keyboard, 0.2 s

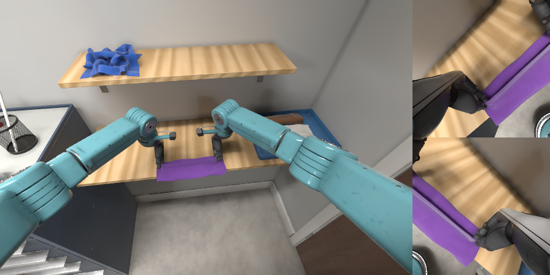R 45 585 430, 6 89 -46, -11 46 88, 0, tips 11 44 124, 22 47 125, 2 50 126. L -171 584 398, 6 89 -46, 11 -46 -88, 0, tips 9 -43 124, 20 -45 124, 6 -54 128. Base. Camera 613, 0 74 67, 100 0 0

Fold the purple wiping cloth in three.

R> w2 L> f1 w3
